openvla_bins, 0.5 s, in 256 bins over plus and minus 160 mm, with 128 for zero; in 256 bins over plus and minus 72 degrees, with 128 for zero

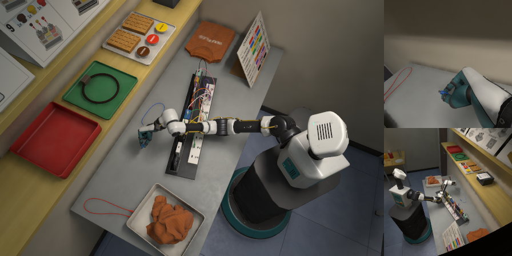R -258 86 1296, -26 87 42, -92 -35 16, 0, tips 16 36 125, 16 53 126, 6 44 66, -10 42 59, -21 41 53. Base. Camera 1352, 2 -45 -89

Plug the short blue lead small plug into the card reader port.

126 146 121 124 126 127 0 128 128 128 128 128 128 128 128 128 128 128 128 128 128 128 128 128 128
